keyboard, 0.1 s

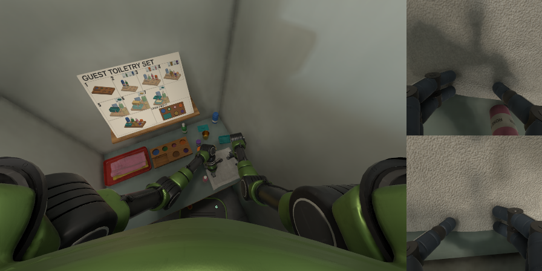R 235 978 343, -1 100 2, -40 -2 92, 49, tips 0 -33 146, 12 32 147, -12 32 147. L 50 978 271, -2 100 4, 40 5 -92, 49, tips 0 33 146, 12 -32 146, -12 -32 147. Base. Head 0 60. Camera 1810, 0 87 49, 100 0 0

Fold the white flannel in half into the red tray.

R> f2 x1 L> f3 x1
